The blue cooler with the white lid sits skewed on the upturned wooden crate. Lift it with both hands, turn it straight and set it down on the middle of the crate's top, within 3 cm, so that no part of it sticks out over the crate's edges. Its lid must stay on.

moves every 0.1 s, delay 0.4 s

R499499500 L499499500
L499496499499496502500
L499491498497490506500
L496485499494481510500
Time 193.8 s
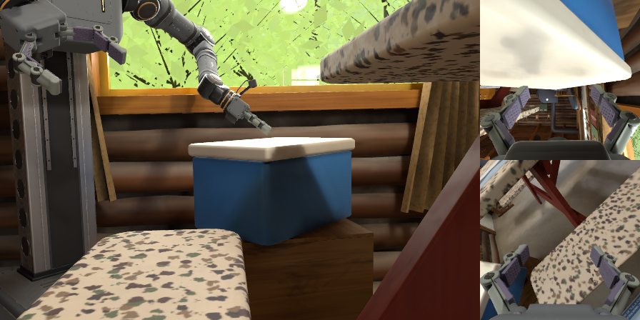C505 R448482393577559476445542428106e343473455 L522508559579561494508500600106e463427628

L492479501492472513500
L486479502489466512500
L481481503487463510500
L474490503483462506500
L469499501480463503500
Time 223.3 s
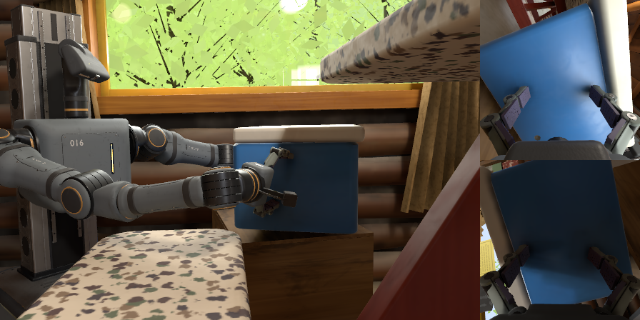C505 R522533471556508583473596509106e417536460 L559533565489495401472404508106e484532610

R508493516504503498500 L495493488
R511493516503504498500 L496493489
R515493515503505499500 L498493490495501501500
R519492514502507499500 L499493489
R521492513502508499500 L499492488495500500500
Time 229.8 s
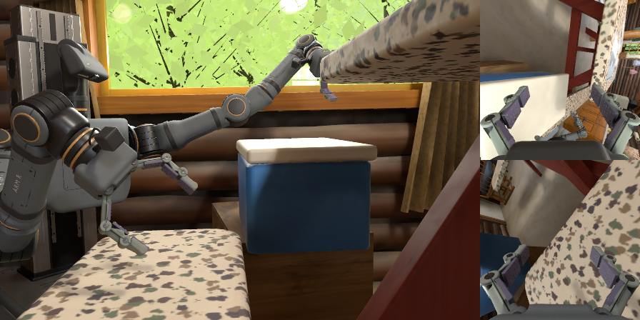C505 R473535391575566501447561441106e389551434 L572472546530561426514421440106e496491576

L473484428507476494500
L468489428506477492500
R499499500 L464493430505478491500
L459498433504479491500
L455502436503480492500
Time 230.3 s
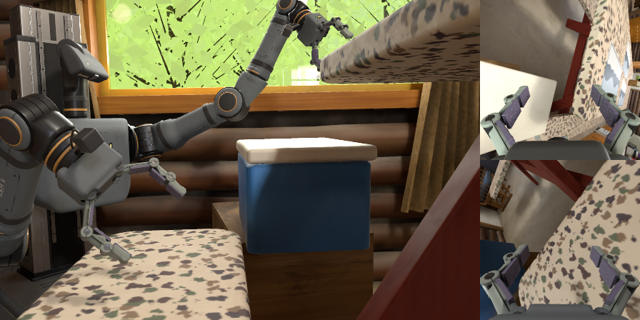C505 R469535386576565495445560441106e385552433 L565458517552569450531430435106e493487552

L450506439502482492500
L448510443501484493500
L447517446500485495500
L449525448499486498500
L453536450497487502500
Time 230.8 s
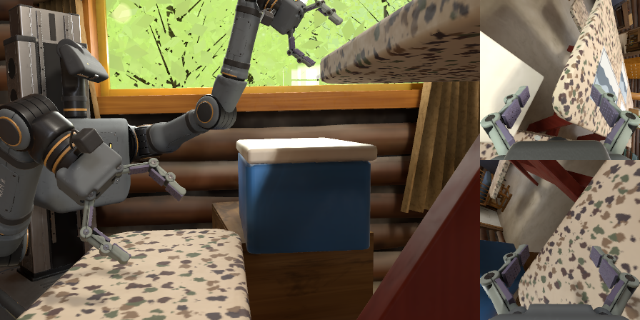C505 R469536386576565495445559441106e385552433 L548457487573564475543430443106e482493524

L460546453495488506500
L470557457494487509500
L481565462494486511500
L492571469495483510500
L502574477497480508500
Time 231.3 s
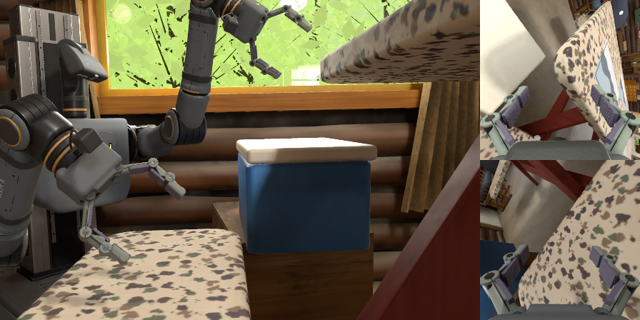C505 R469536386576565495445560441106e385552433 L527467463579561491551427454106e464502505

L512575486499476504500
L520575494501474498500
L527573504504474492500
L532570512505475486500
L536567519506477481500
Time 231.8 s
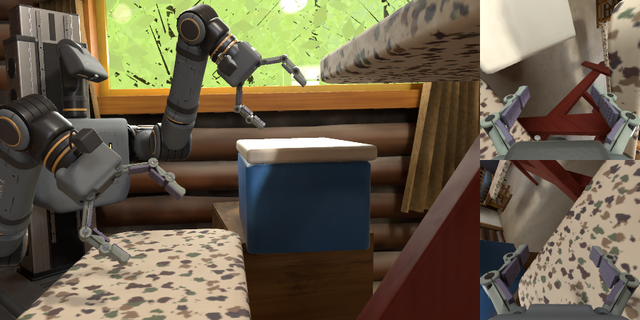C505 R469536386576565495445560441106e385552433 L521496449571570505569432475106e456511499

L537562522505481478500
L533553522504486479500
L527542520502491482500
L520530517500494486500
L514521513500496489500
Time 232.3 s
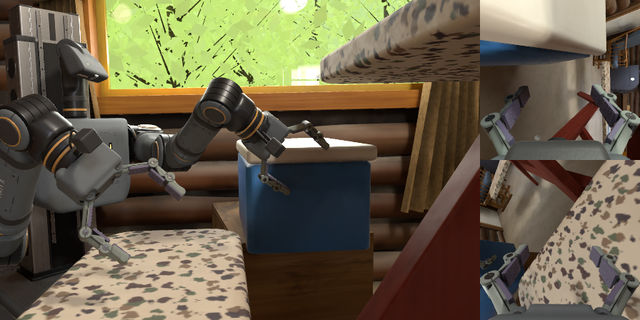C505 R469536386576565495445560441106e385552433 L534528451573557537562422497106e457519500

L508511508
hold
hold
hold
hold
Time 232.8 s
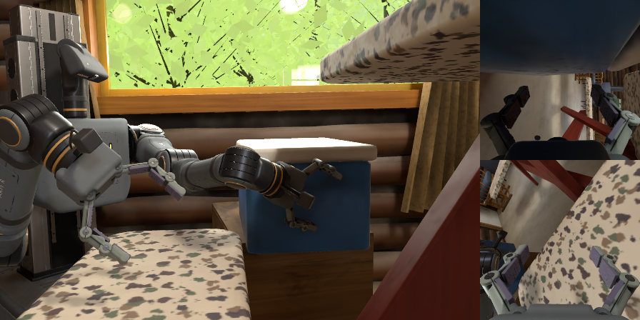C505 R469536386576565495445560441106e385552433 L544544458579538548543410501106e459528502

hold
hold
R500498501 L499498503
R500497502
hold
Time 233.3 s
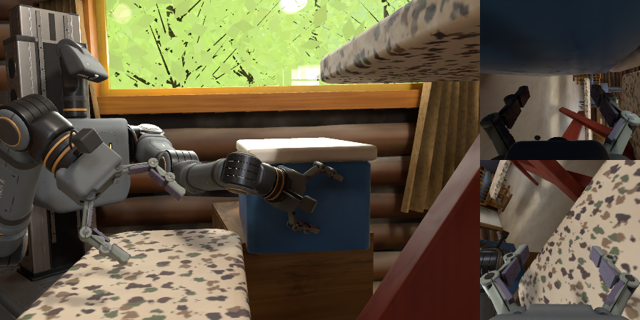C505 R469536386576565495445560441106e385552433 L544544459579537548542409501106e460529502

L499499502
hold
L499499502
L499499503
L500499508
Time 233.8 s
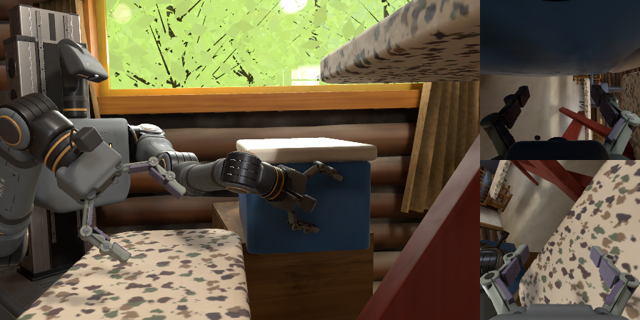C505 R469535386576565495445560441106e385552433 L544544459579537548542409501106e459530502

L501499513500500499500
L501499516
L501500517
L500499518500498499500
L501500519
